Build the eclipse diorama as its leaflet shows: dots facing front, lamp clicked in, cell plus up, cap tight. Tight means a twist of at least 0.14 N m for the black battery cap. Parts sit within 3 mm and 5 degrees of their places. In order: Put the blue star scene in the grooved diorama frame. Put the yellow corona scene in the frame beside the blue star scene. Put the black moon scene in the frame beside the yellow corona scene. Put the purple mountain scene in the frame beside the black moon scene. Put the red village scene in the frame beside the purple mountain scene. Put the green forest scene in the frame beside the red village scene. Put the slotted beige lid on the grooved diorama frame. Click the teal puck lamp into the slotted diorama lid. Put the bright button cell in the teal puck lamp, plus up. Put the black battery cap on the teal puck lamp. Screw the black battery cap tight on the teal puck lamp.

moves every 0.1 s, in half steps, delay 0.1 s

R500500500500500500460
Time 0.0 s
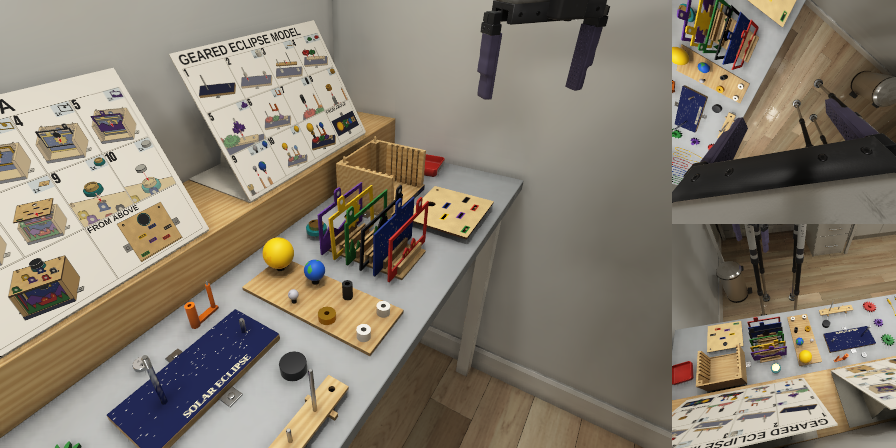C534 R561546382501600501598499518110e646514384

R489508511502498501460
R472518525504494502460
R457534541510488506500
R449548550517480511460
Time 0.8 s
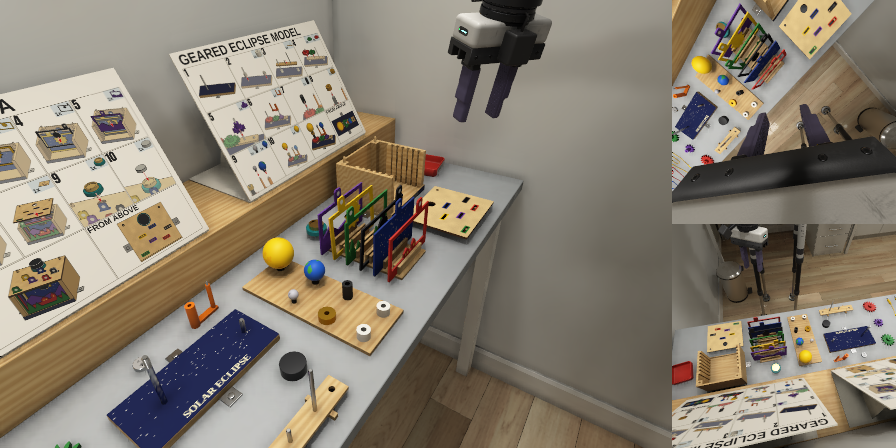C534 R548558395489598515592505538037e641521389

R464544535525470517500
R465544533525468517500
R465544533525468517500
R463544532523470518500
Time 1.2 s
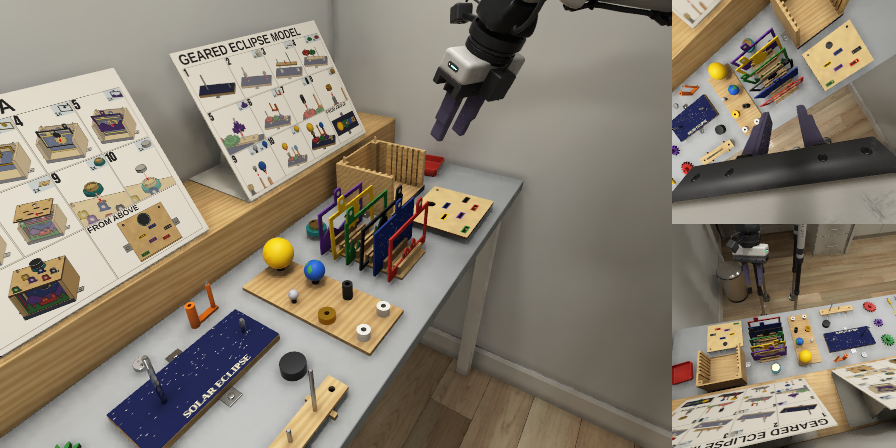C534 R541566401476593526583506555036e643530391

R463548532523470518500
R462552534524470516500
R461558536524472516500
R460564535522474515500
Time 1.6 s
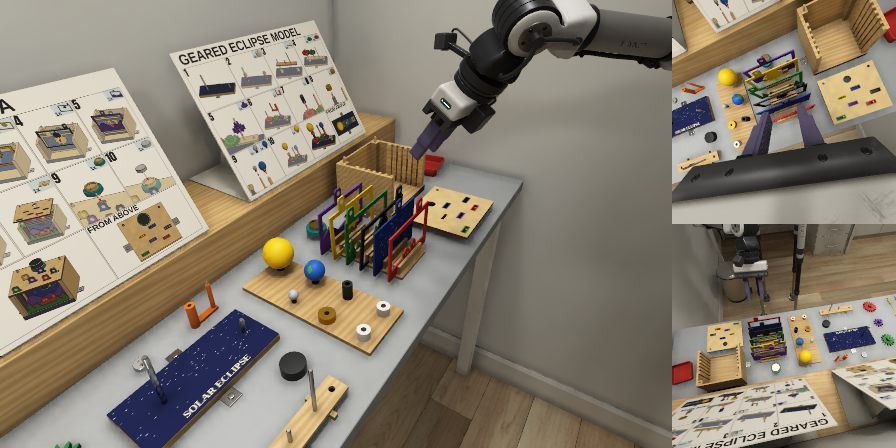C534 R534576408459585534569504573036e646542392

R467562528517480511500
R477552519510488506500
R489534511505494504500
R496516505
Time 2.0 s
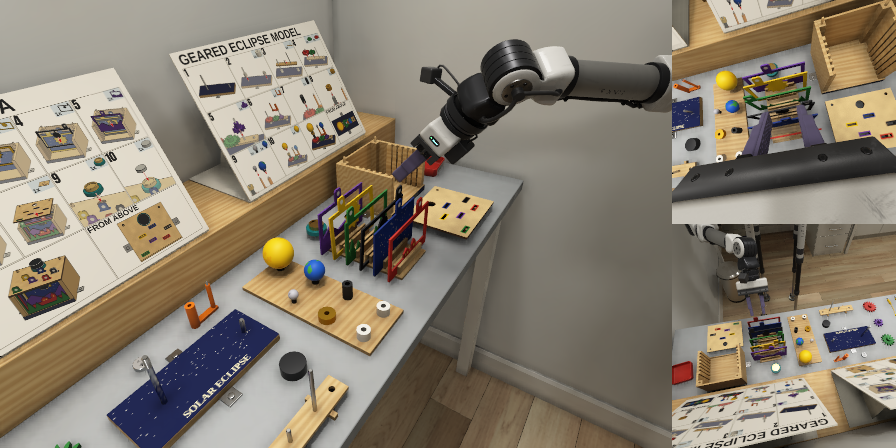C534 R527589413448577536557500582036e647553391

hold
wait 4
R496520500
R488540502501502498500
R487552501
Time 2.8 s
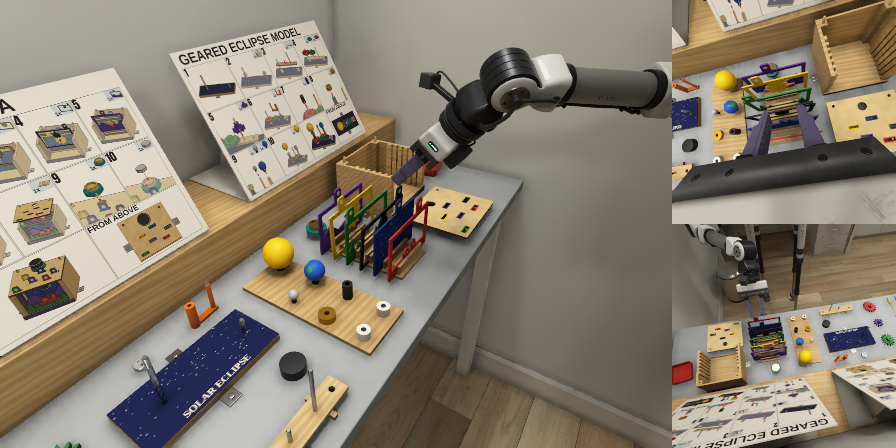C534 R526591414447577536557500582036e647556391

R489550500
R496542500
R498534499
R500528500
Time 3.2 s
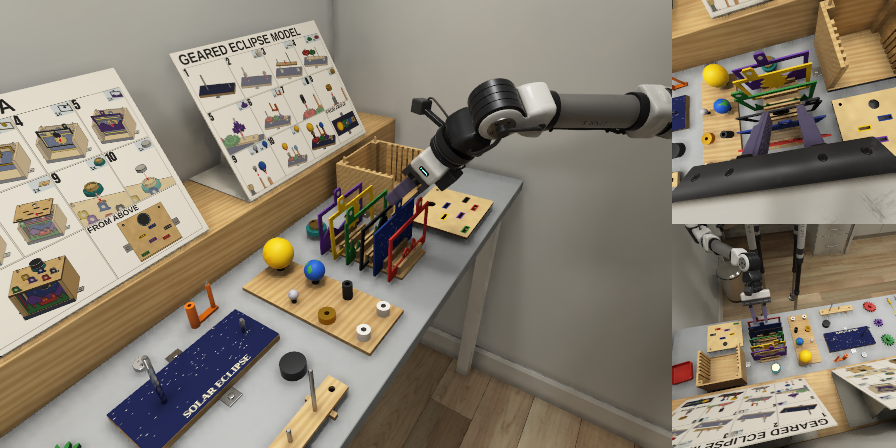C534 R524600414448577537557500582036e644561392

R500522500
R500514500
hold
hold
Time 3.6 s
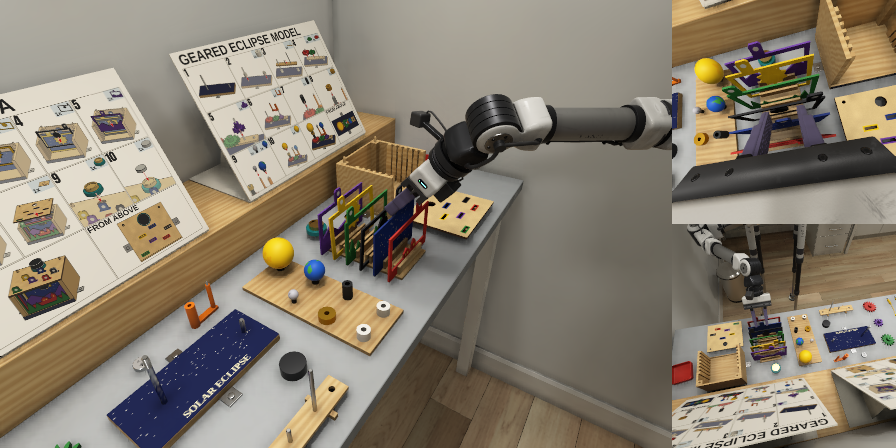C534 R524605414448577537557499582036e644564391

hold
R500500500502500501464
hold
hold
hold
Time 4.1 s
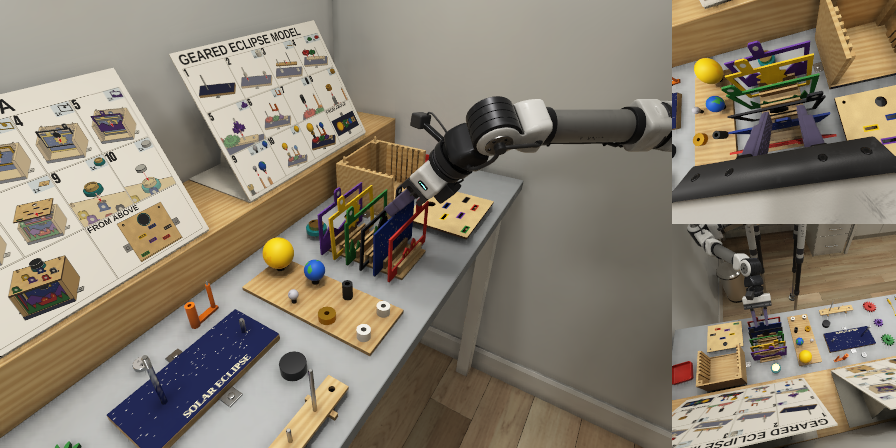C534 R524605414448576538557499582036e645564391

hold
hold
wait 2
R500488500
R500468500
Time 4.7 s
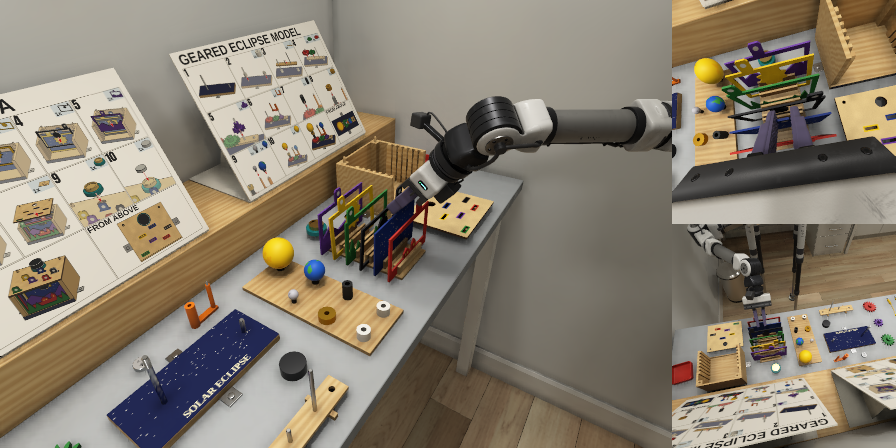C534 R524605414448576537557499582019e645564391

R500446500
R501430498
R500414500
R498402499
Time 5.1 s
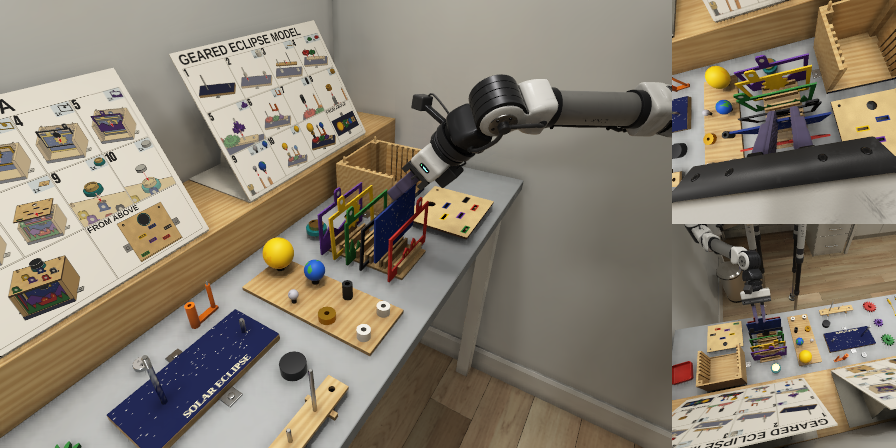C534 R524598414448576538557499582019e644559392

R498402506
R498412516
R497434538
R496456563
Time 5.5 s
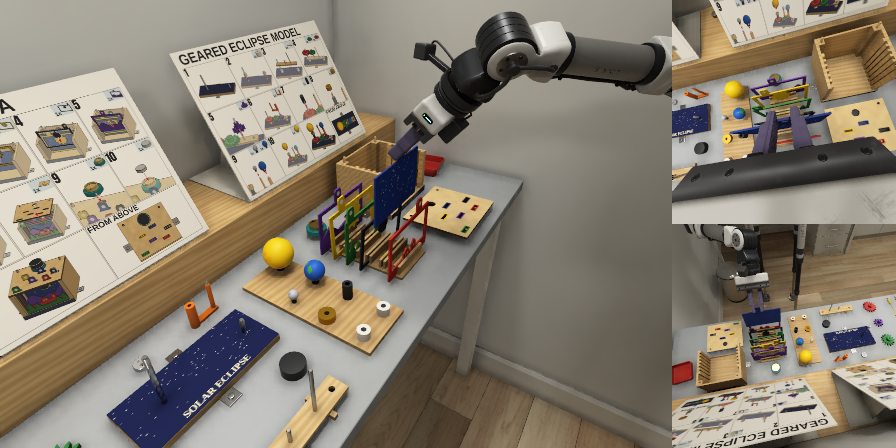C534 R524579414448577538557499582019e643548393

R495474586
R493488601
R494496608
R494502608
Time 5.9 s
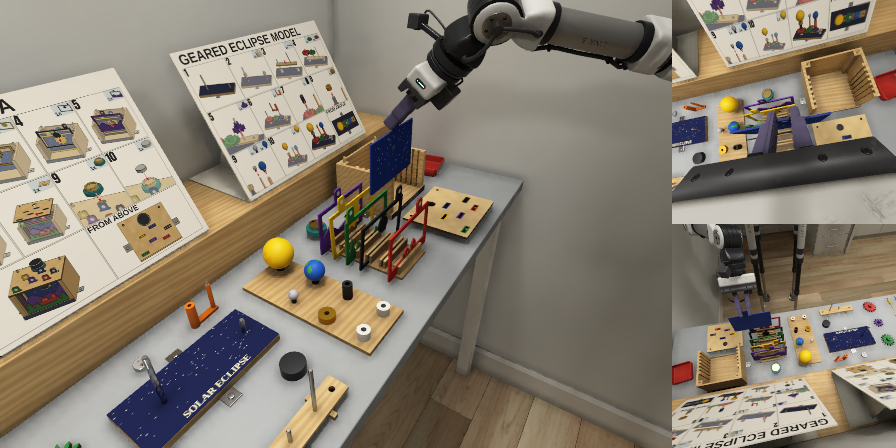C534 R523571431448577537557499582019e640546395

R496504611
R494508610
R494510610
R494512608
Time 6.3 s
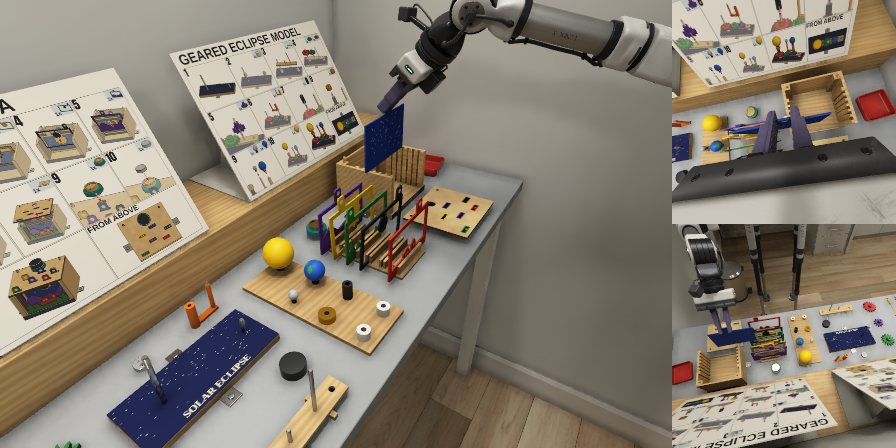C534 R522571453448577537557499582019e633547398

R496516600
R497520585
R498522562
R498524536
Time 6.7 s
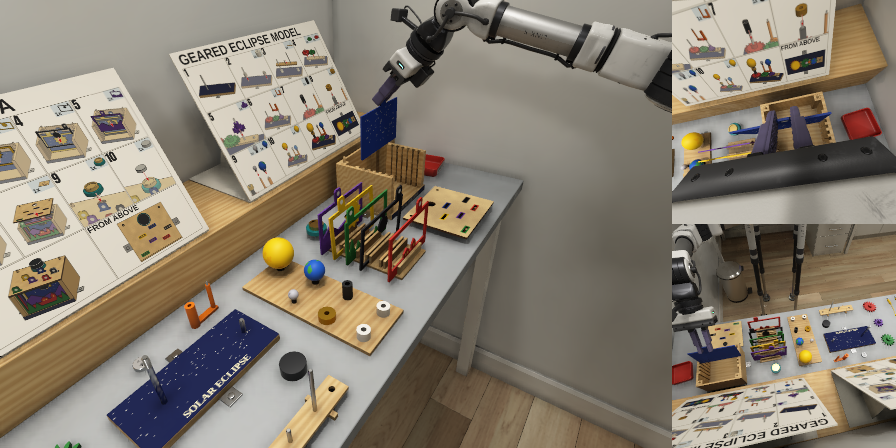C534 R521575472448577537557499582019e623549401

R498520516
hold
hold
R501500498
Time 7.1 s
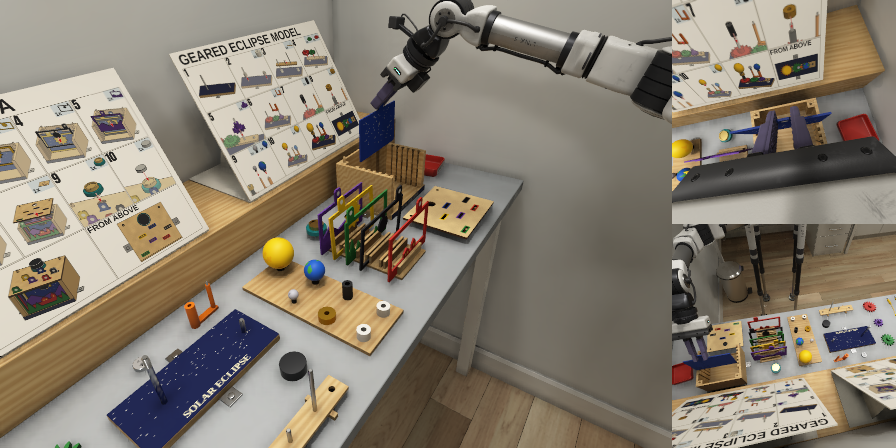C534 R521578477448577537557499582019e621550401

hold
hold
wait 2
R501500498499500502500
R502504496
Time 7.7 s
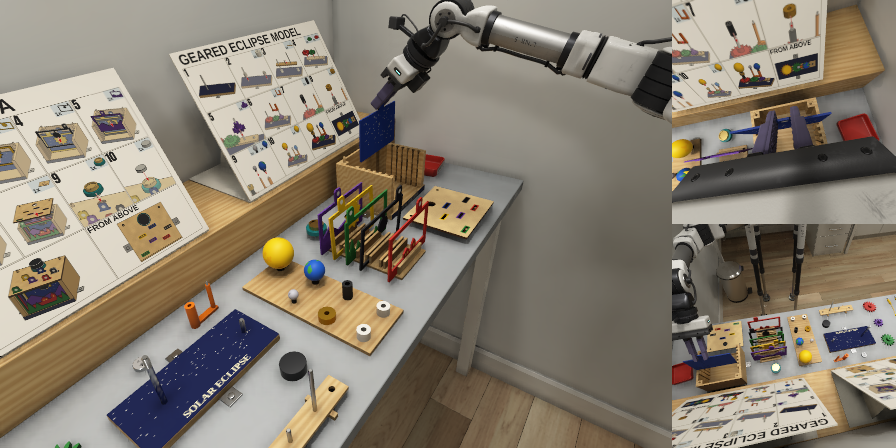C534 R521579477448577537557499582019e621550401

R502510496
R501518498
R500524500
R500530500
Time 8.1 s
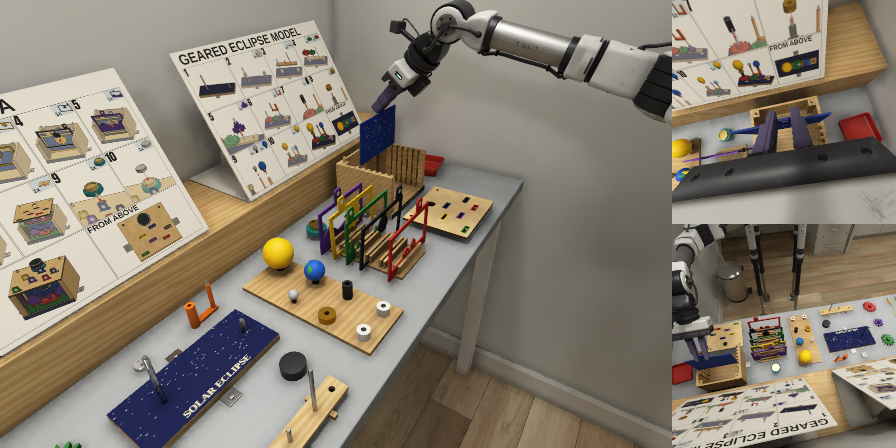C534 R521580477448577537557500582019e622552401

R500538500
R500550500
R499564502
R500576500
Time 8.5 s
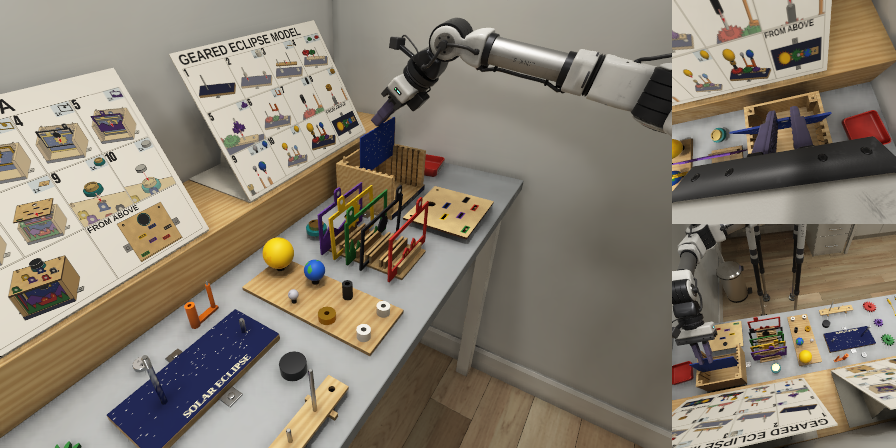C534 R521589477448577537557500582019e622555401

R502572501
R502560501500502500500
R502544501
R500530500
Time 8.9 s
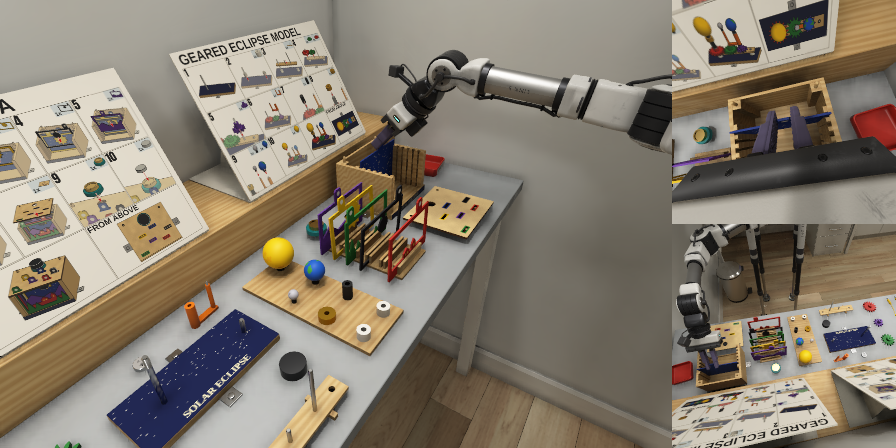C534 R521603477448577537558500582019e622563400

R500516500
hold
hold
R502502501500500500517
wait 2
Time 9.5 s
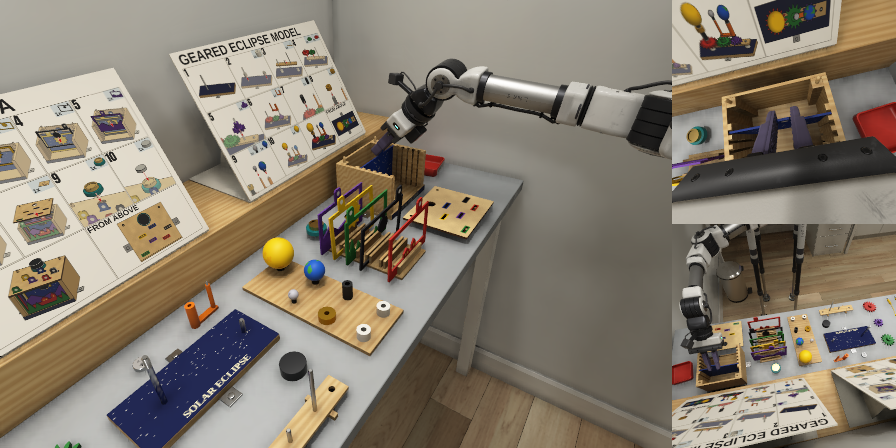C534 R521605477448577537557499582019e622564399

hold
hold
hold
R498486499
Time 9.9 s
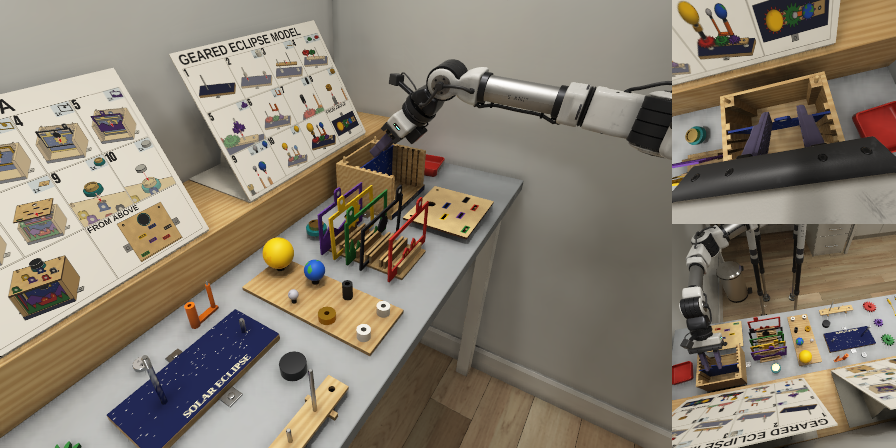C534 R521606477448577537558499582036e623565399

R497464497
R493444484
R485436463
R476442438
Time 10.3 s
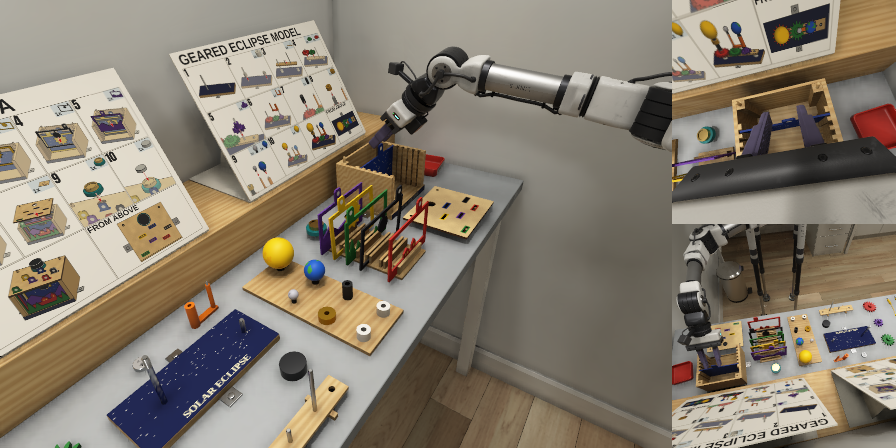C534 R520598475448577537558500582036e623562400

R466456415498500499500
R461474400
R457488394
R458498392499500497500
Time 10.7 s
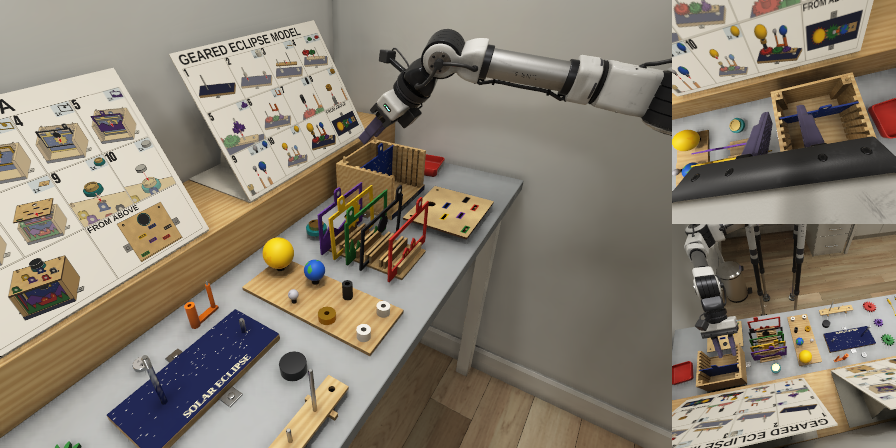C534 R513590458448577537558500582036e625556400

R456504391
R457512394
R457522394498498499500
R461530400
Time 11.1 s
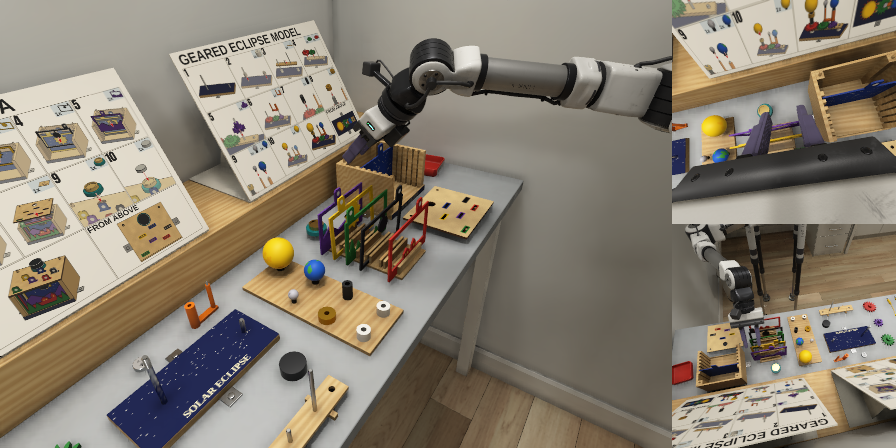C534 R505591436449577537558499581036e624555400

R464538409498500499500
R471542429
R481544457498500499500
R493542480
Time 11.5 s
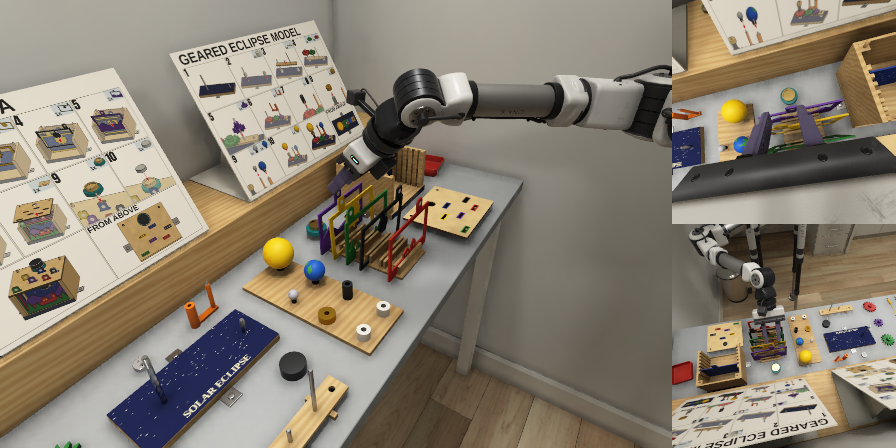C534 R499597421449578537558500581036e618559401

R498534495
R501524498
hold
hold
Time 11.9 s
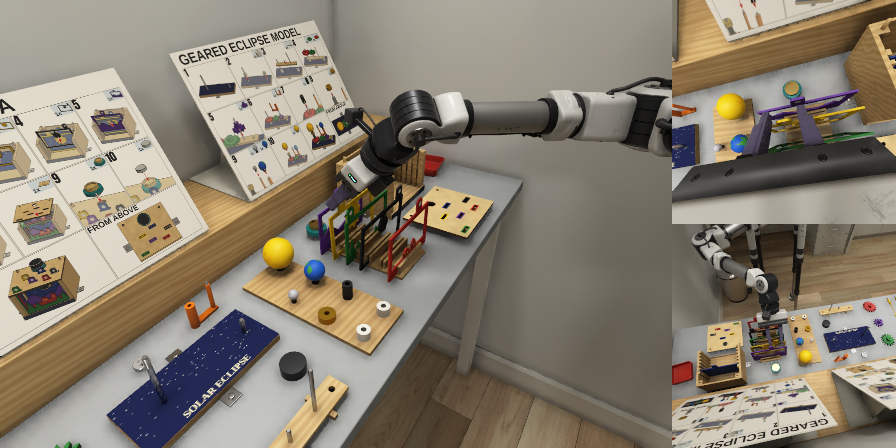C534 R498605418449578536558500582036e617562401

hold
R500500500500500500464
hold
hold
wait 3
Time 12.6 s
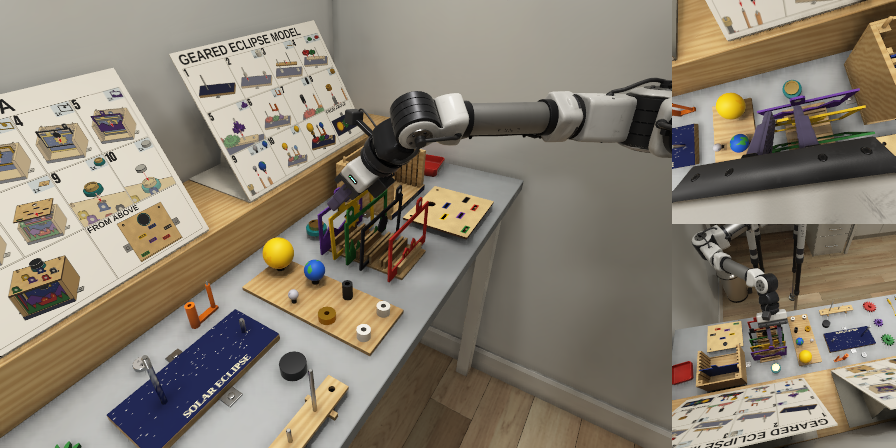C534 R498605418449578536558500582020e617563401

R499496502
R497478501
R497456501
R497432503
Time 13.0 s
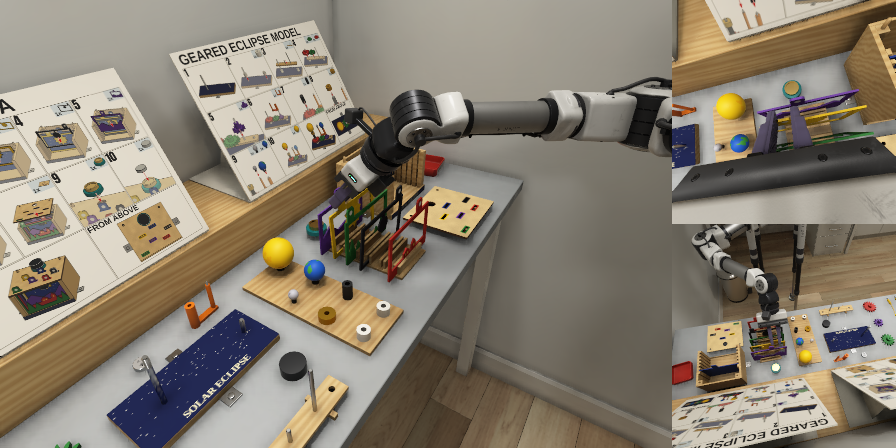C534 R497603418449578536558500581019e617562401

R500418506
R500404515
R505396526502500501500
R511398541501500503500
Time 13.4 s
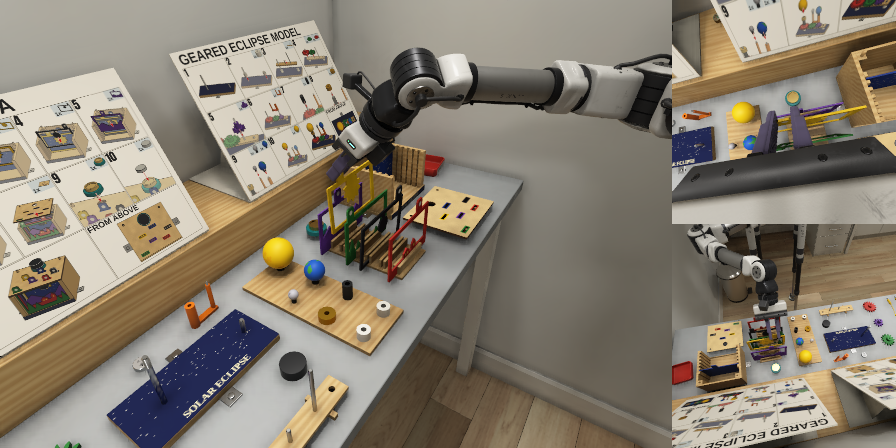C534 R497588420449578536558500581019e616554402

R519408558503500503500
R529430577
R537452589503500503500
R543480600
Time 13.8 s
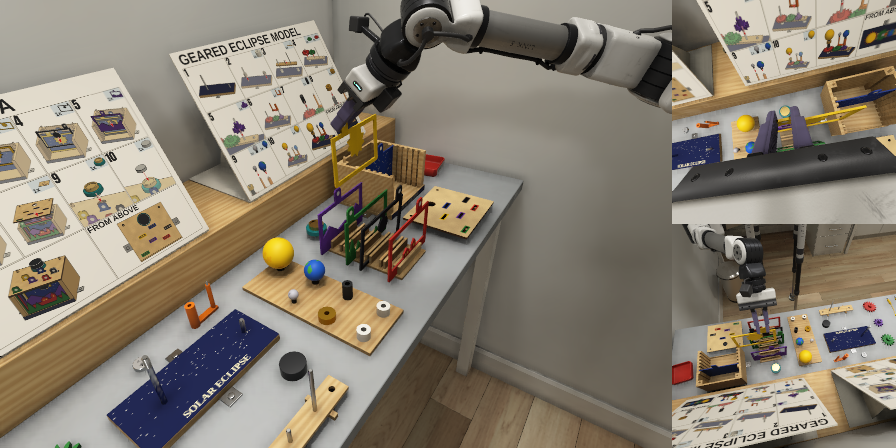C534 R500571428448577537558500582019e619545402

R544500603502500505500
R547520602
R545534596503502503500
R539542583
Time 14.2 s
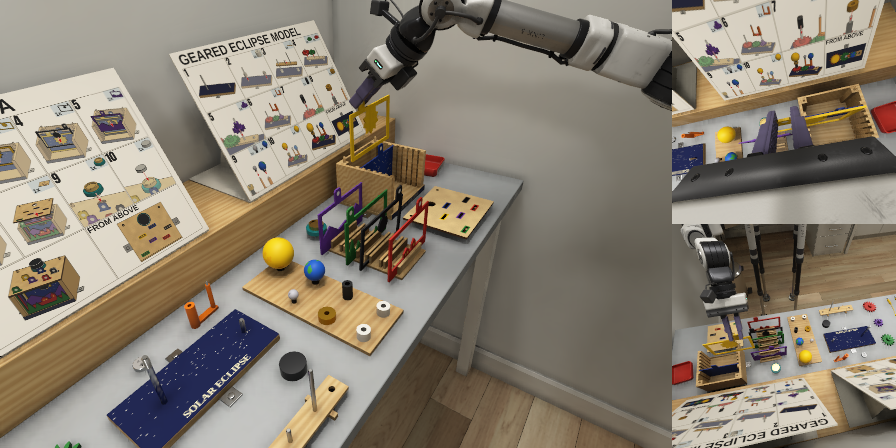C534 R510569451446575538558501582019e624548401

R533544568
R521536543
R512530524
hold
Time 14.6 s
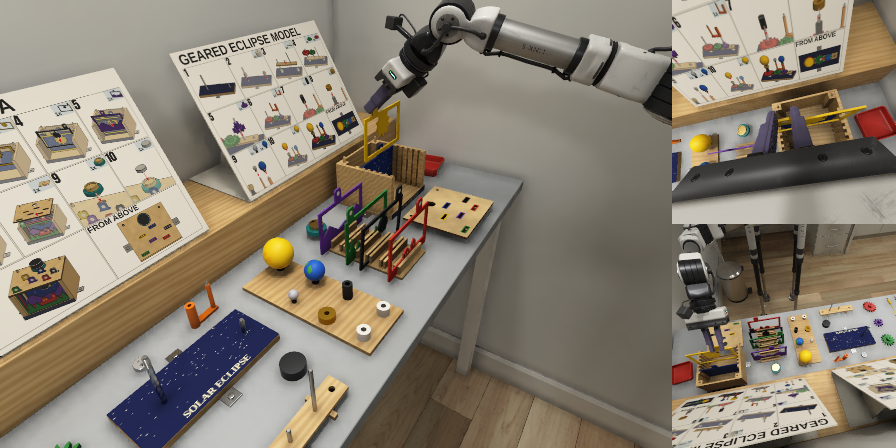C534 R516576464446575538558500581019e625553400

R501508503
hold
hold
hold
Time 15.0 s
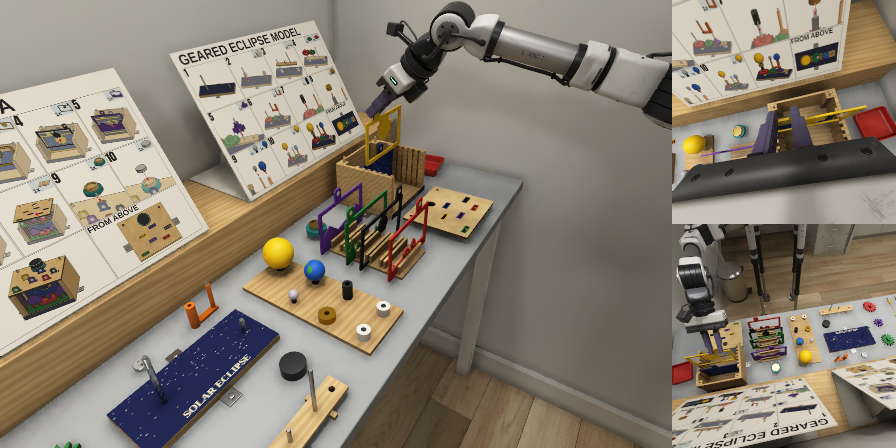C534 R517579466446575539558500581019e625555400

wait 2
R501506498501500503500
R501516498501498503500
R500524500
R499530502
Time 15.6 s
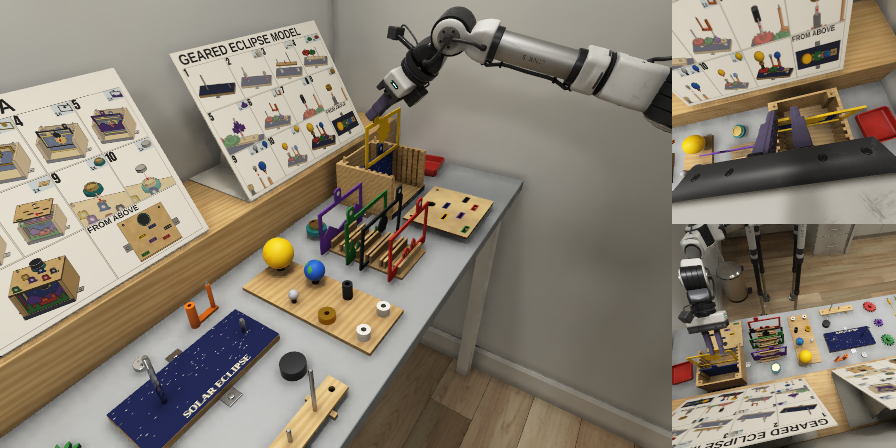C534 R517580465445574539558500582019e626556400

R500542500
R502554501
R502566501
R500570500
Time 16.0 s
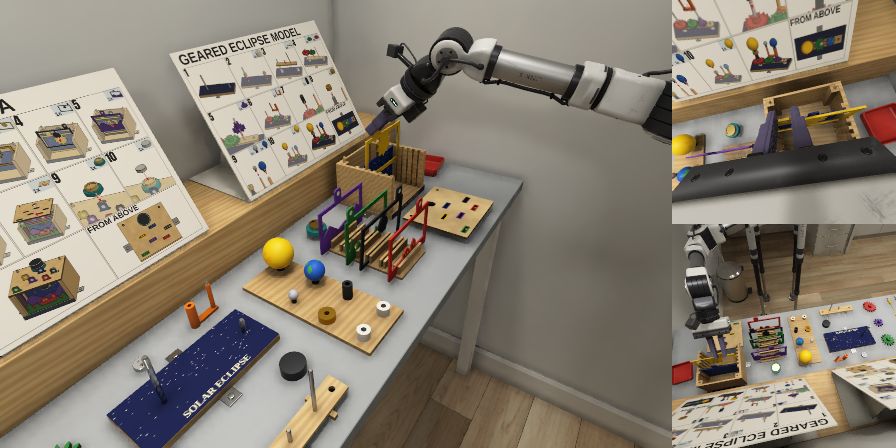C534 R517590465445574539558500582019e627560399

R500566500
R500552500
R500538500
R500526500
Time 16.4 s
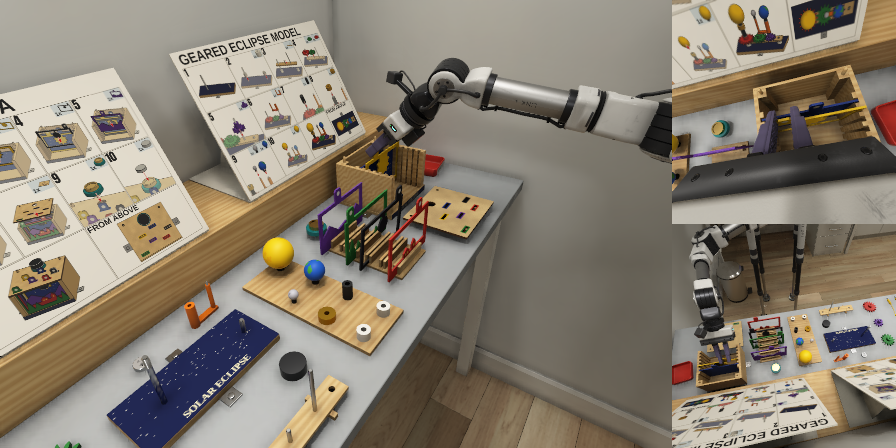C534 R517602465444574538557501582019e627567398

hold
hold
R500500500
hold
hold
R500500500500500500517
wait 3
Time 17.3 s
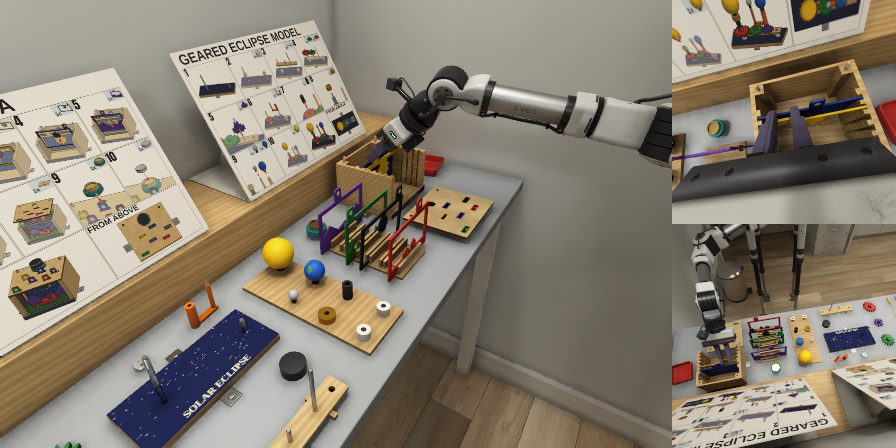C534 R517604465445574539557500582019e627569397

hold
hold
R500492500
R501474498
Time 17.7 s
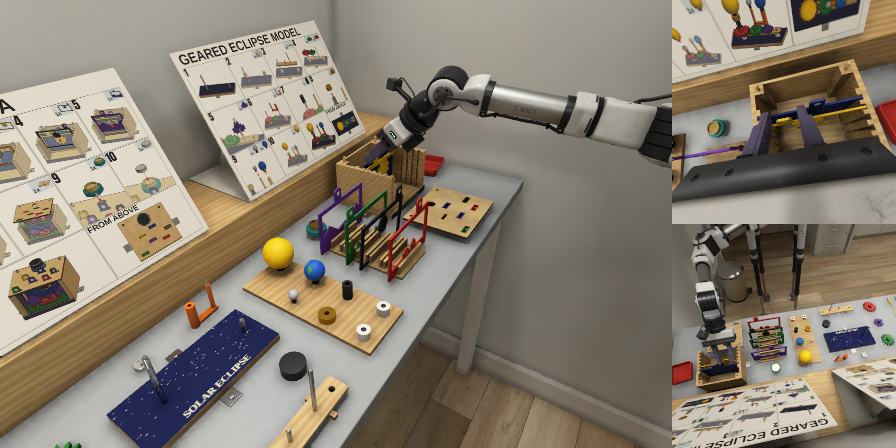C534 R517604465445574539557500582036e627569397

R504462484
R509464463
R513476436
R519486413502500501500
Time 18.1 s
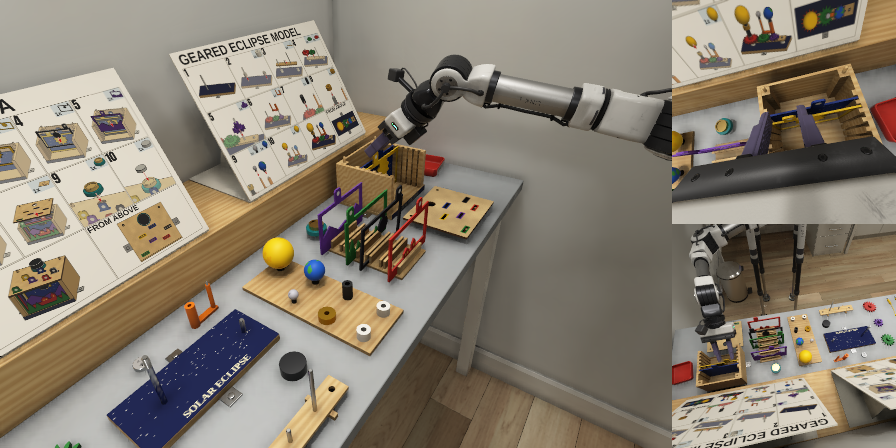C534 R518599463445574539557500582036e629566397

R524496395
R526504390501500503500
R524512395
R521516407
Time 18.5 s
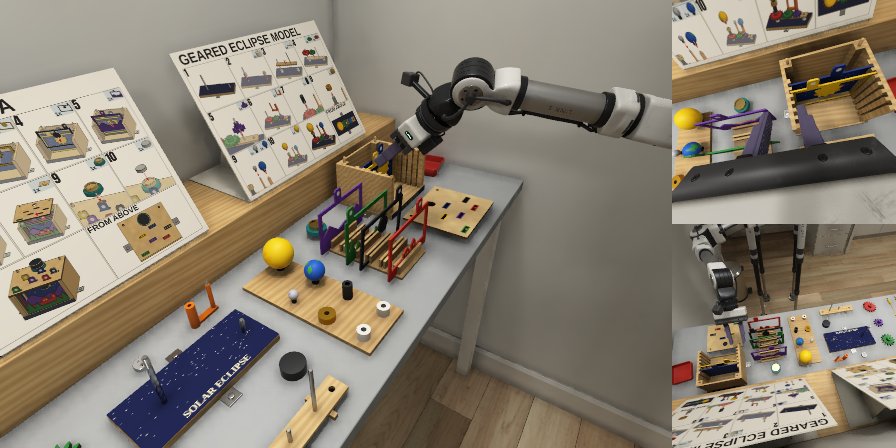C534 R522597443444572540558500582036e640568393

R517522427500498500500
R511526453
R504528476
R501528492
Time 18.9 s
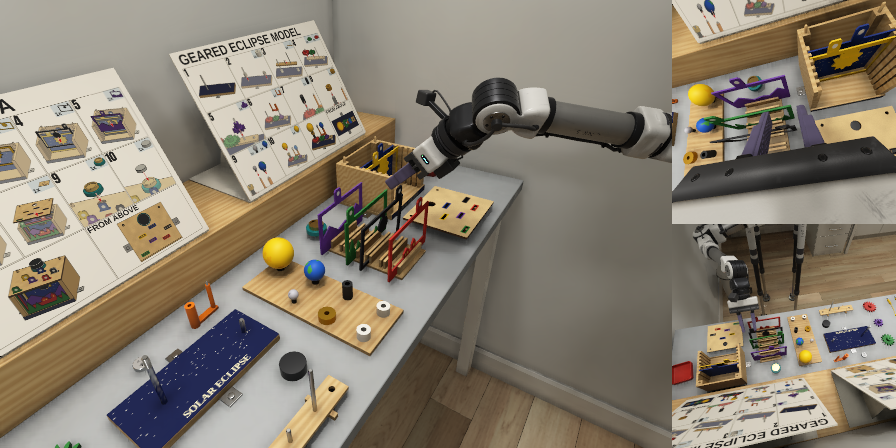C534 R525600428443572540557500582036e646573388

R501524498
hold
hold
hold
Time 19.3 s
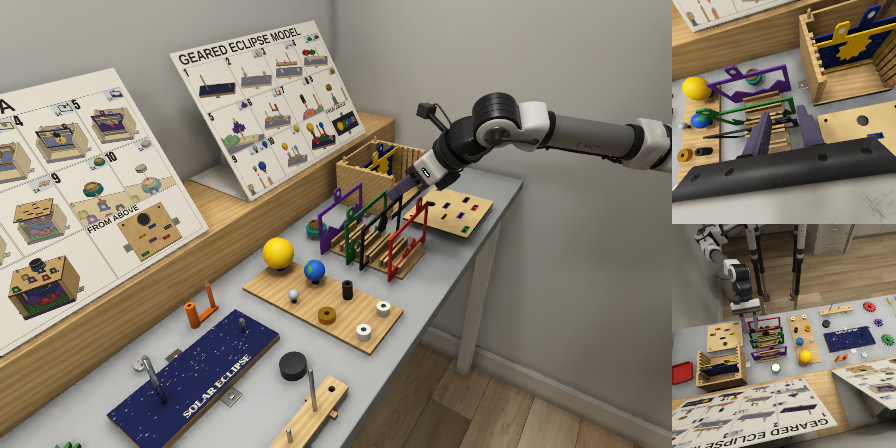C534 R526605426443572540557500582036e647575387

R500500500500500500464
hold
hold
hold
hold
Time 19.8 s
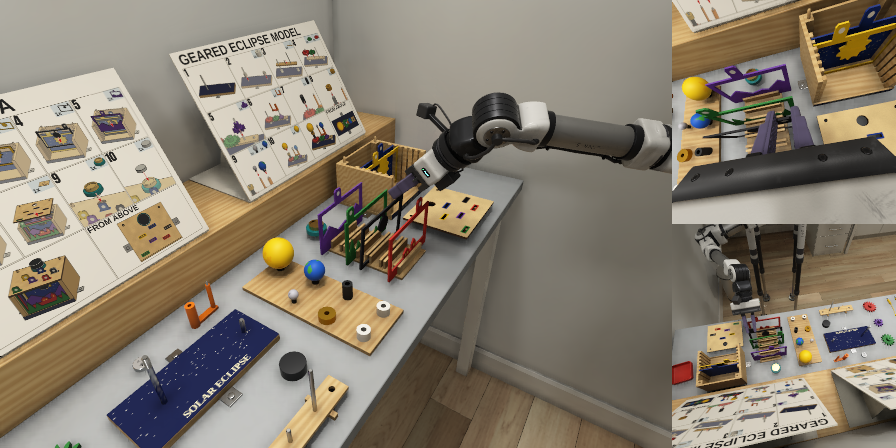C534 R526605427443572540557500582020e647575387

hold
R500488500
R500470500
R502446501
R504432502
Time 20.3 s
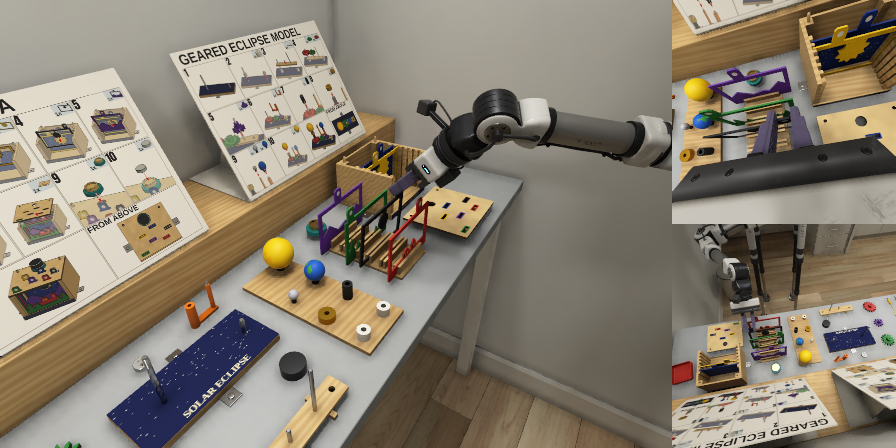C534 R526603427443572540557500582019e647574387

R505418515
R506412533499500497500
R509414556
R511426574
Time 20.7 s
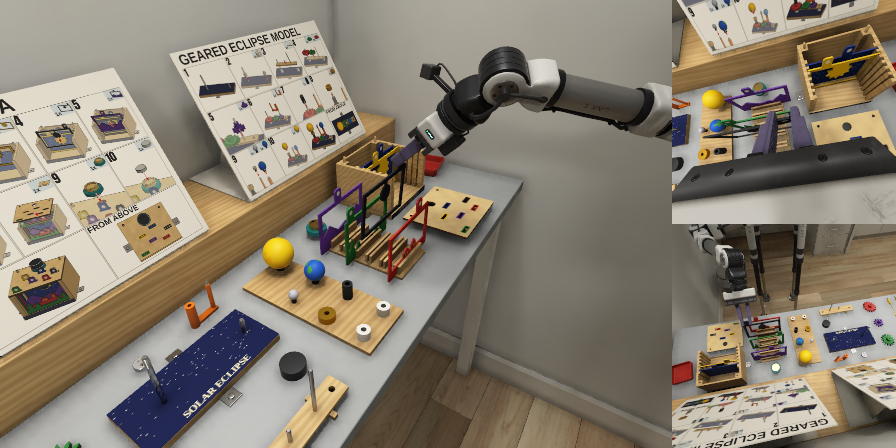C534 R527587430444572540557500582019e646565390

R513444590498500499500
R513462599
R513476605499500497500
R512486607
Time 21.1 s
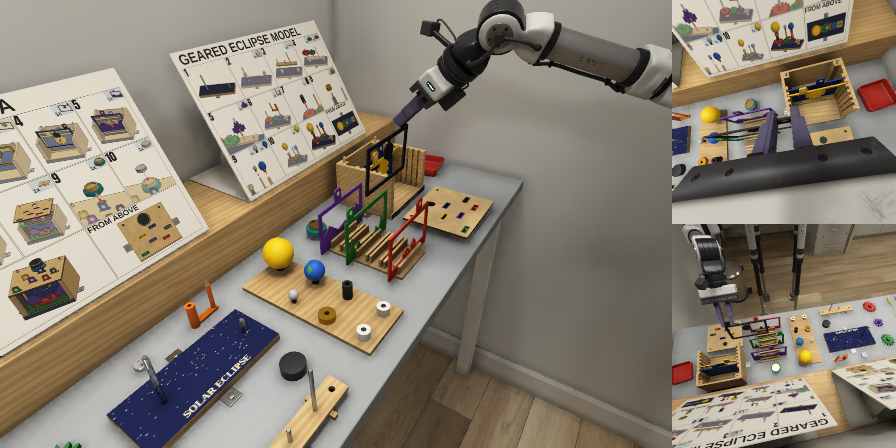C534 R529576444444574538557500582019e642557393

R512496607499500497500
R512504607
R509512599
R508516586
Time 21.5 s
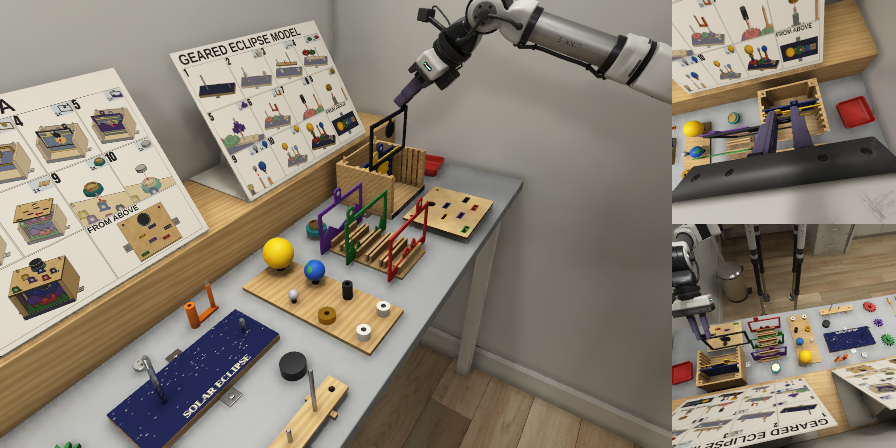C534 R532574468446575537557500582019e635554397

R506520563
R506522539
R503520519
R500510506
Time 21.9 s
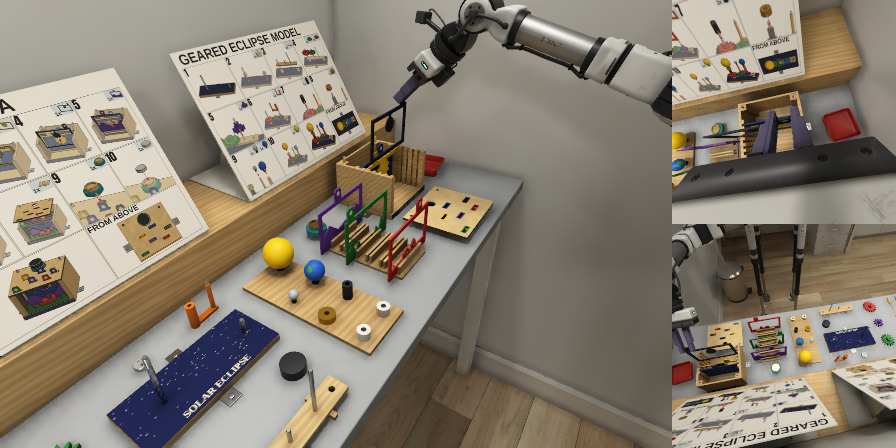C534 R533577481446575537557500582019e628555399

hold
hold
R500500500
hold
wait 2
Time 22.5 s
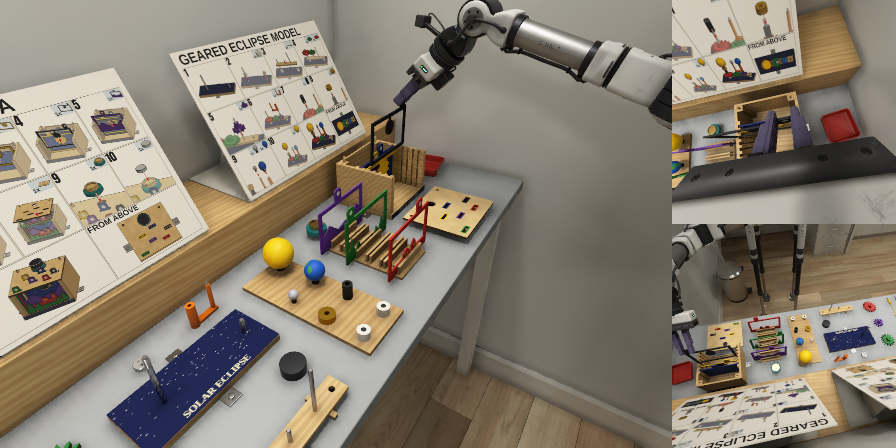C534 R533579482446575537557500582019e628555399

R500510500498500499500
R501518498
R499526497
R500528500
R500538500
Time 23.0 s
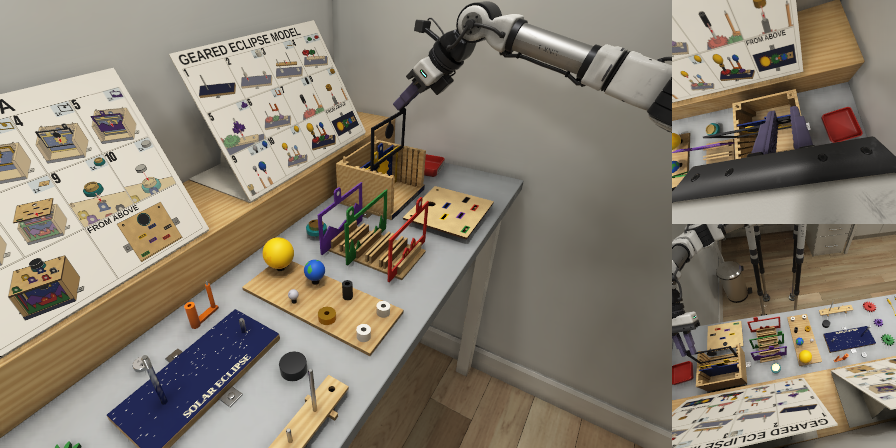C534 R533582482446576537557501582019e628557399

R498556499
R500568500
R502574501
R502572501
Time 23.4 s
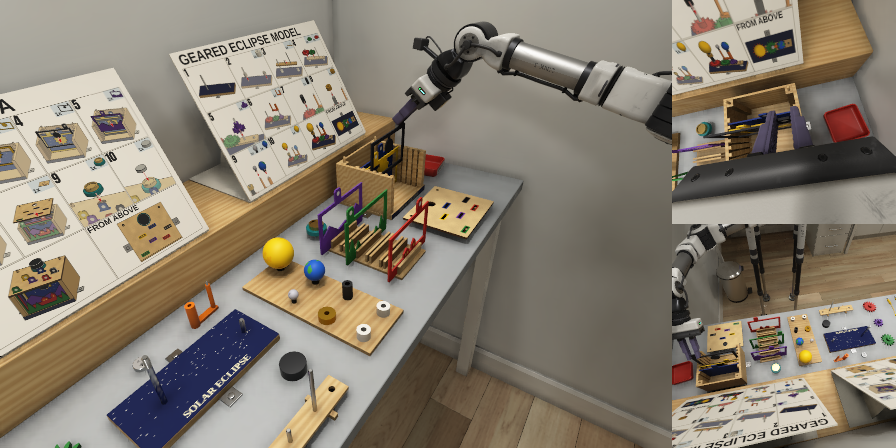C534 R533591482446576537557500582019e628562398

R502560501
R502542501
R502530501
R500514500
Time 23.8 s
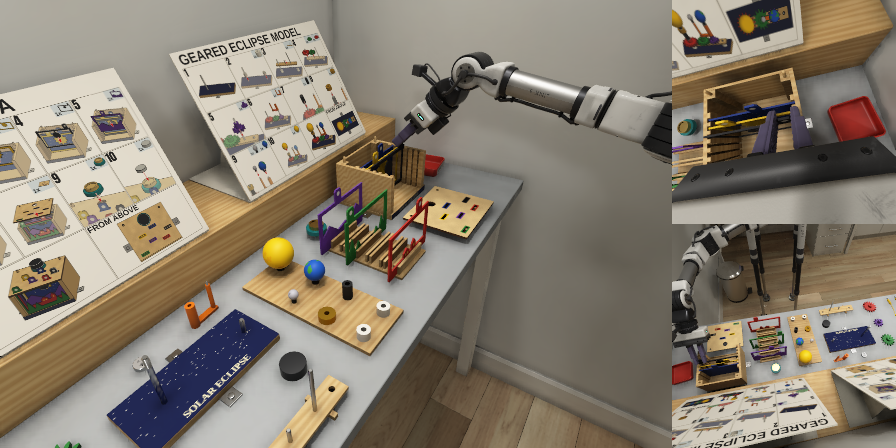C534 R533604482446576537557501582019e628568397

hold
hold
hold
R500502500500500500500
hold
hold
hold
R500500500
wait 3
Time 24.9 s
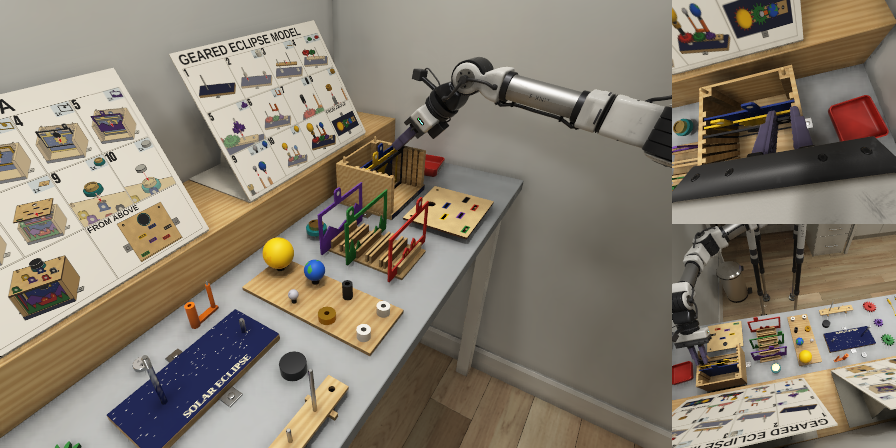C534 R533605482446575537557500582019e629569397

R500500500500500500517
hold
hold
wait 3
R500496500
